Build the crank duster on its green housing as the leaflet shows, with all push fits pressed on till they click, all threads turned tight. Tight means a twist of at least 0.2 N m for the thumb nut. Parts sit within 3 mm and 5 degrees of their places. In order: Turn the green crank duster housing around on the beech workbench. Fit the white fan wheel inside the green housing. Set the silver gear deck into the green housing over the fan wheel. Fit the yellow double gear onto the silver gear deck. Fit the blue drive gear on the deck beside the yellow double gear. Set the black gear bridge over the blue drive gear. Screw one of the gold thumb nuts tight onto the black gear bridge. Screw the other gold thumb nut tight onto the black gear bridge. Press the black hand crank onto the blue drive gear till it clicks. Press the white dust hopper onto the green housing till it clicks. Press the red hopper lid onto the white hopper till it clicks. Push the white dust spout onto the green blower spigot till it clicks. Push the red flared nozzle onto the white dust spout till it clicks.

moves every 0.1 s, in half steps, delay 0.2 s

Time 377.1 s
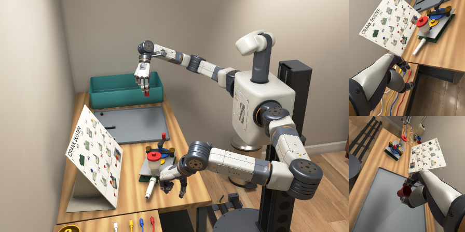C527 R460677668500600501484500401025t515526624i524566625m506566625r489543556l478542551e527661723 L495698487500600500582500443040t514481625i524426626m506425625r490460566l478461560e592664457

R525500394
R522500395
R522500395
R525500394
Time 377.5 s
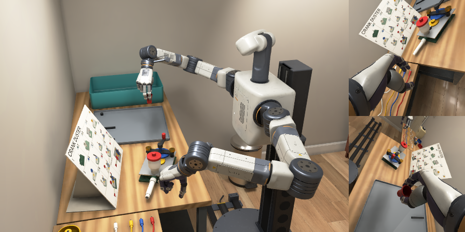C527 R465677645500600500484500401025t515526624i524566625m506566625r489543556l478542551e520661718 L495698487500600500582500443040t514481625i524426626m506425625r490460566l478461560e592664457

R523500396e457492458
R522500395e456488453
R522500395e453488445 Le500506500
R525500394e452488437
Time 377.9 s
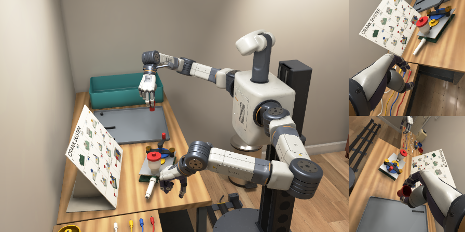C527 R469678623500600500484500401025t515526624i524566625m506566625r489543556l478542551e510659708 L495698487500600500582500443040t514481625i524426626m506425625r490460566l478461560e592663457

R525500394
R523500396
R522500395
R522500395
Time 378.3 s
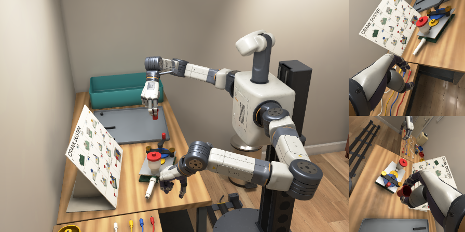C527 R474678600500600500485500401025t515526624i524566625m506566625r489543556l478542551e500657694 L495698487500600500582500443040t514481625i524426626m506425625r490460566l478461560e592665457

R523500393e467484415
R523500396e474480419
R523500396e478480412
R523498396e483486407
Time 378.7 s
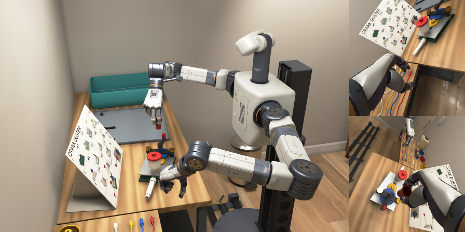C527 R479678577500600500484500401025t515526624i524566625m506566625r489543556l478542551e492654675 L495698487500600500582500443040t514481625i524426626m506425625r490460566l478461560e592665457

R523500396e488488404
R522504395e495484405
R523510396
R523522399
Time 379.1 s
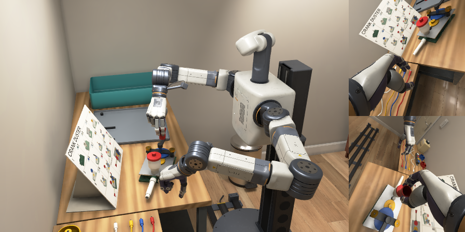C527 R483678554500600500485500401025t515526624i524566625m506566625r489543556l478542551e489650655 L495698487500600500582500443040t514481625i524426626m506425625r490460566l478461560e592665457

R521536404
R518558416
R516576430
R511592447e507542457 L500500500
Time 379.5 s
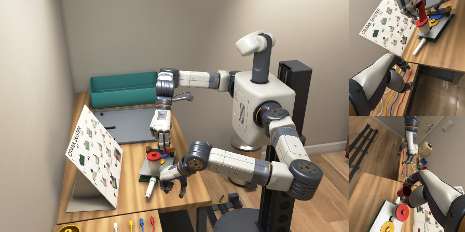C527 R488683533500600500485500401025t515526624i524566625m506566625r489543556l478542551e491652636 L495698487500600500582500443040t514481625i524426626m506425625r490460566l478461560e592665457

R506598464e505546472
R506602473e505552480 Le500496500
R505602477e506554481 L500500500
R505590483e507548487
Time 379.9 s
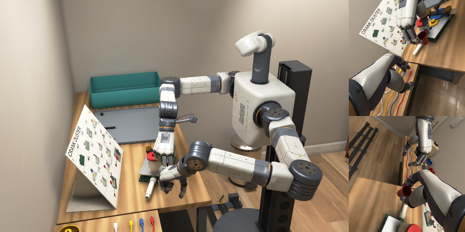C527 R490703522500600500485500401025t515526624i524566625m506566625r489543556l478542551e492662628 L495698487500600500582500443040t514481625i524426626m506425625r490460566l478461560e592664457

R501570490e505536491
R501548496
R501528499
R501514501
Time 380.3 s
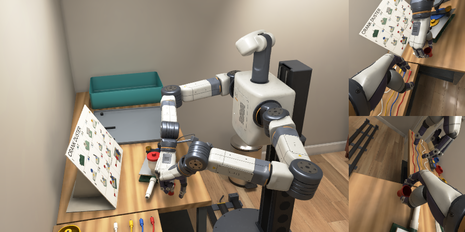C527 R491721519500600500485500401025t515526624i524566625m506566625r489543556l478542551e493671625 L495698486500600500582500443040t514481625i524426626m506425625r490460566l478461560e592664457

hold
hold
hold
Rt501505499i499497499m500498499
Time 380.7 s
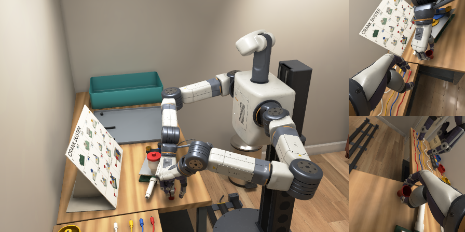C527 R491724519500600500484500401025t515526624i524566625m506566625r489543556l478542551e493672626 L495698487500600500582500443040t514481625i524426626m506425625r490460566l478461560e592664457

Rt499500500i500499500m500499500
Rt500498500i500502500m500502500
Rt500496500i500504500m500505500
Rt500491500i500511500m500511500r500499502l500499501
Rt500492500r500500504l501497503
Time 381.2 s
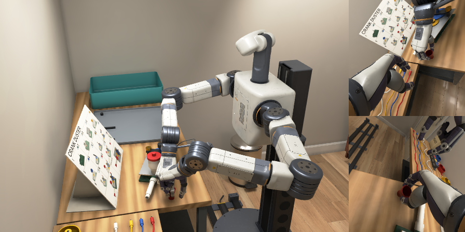C527 R491723519500600500484500401030t515523624i524568625m506568625r489543556l478542551e493672626 L495698487500600500582500443040t514481625i524426626m506425625r490460566l478461560e592664457

Rt500495500r500499503l501498505
Rt500499500r500498506
Ri499500500
Rr500500503l500501503
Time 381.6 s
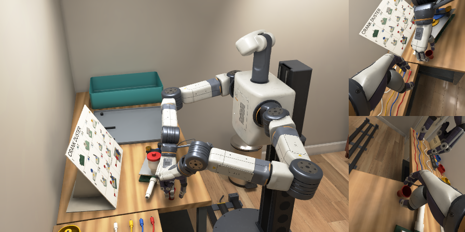C527 R491723519500600500484500401047t515516624i524578625m506578625r490541560l478539555e493672626 L495698487500600500582500443040t514481625i524426626m506425625r490460566l478461560e592664457

R500494500r500500502
R500484500r500500502l500500502
R500472500
R500462500r500500502l501500501
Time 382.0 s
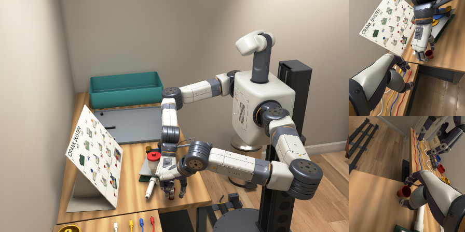C527 R491722519500600500484500401046t515516624i523577625m506578625r490541565l478540558e493671626 L495698487500600500582500443040t514481625i524426626m506425625r490460566l478461560e592664457

R500460500l501500501
R500466500
R500478500
R500490500
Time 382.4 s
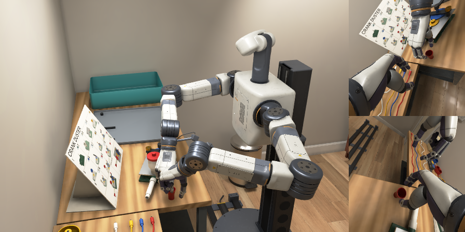C527 R491714519500600500484500401046t515516624i523577625m506578625r490540566l479540559e493667626 L495698487500600500582500443040t514481625i524426626m506425625r490460566l478461560e592664457

hold
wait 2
Lt500503501i499495501m500504498
Lt500513501i497485501m499517488
Lt500523500i495475500m499530468
